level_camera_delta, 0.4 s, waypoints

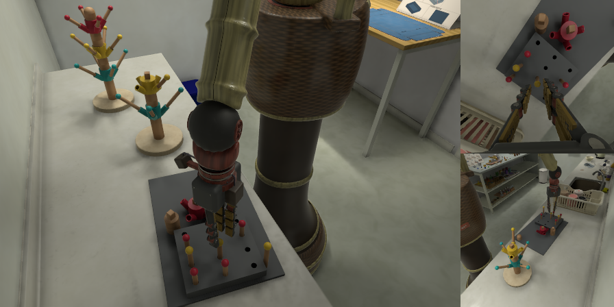R -26 567 407, 0 100 0, 53 0 85, 29. Base. Camera 697, 0 65 76, 100 1 0

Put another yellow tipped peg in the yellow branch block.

R497547502497500502500 B500500500
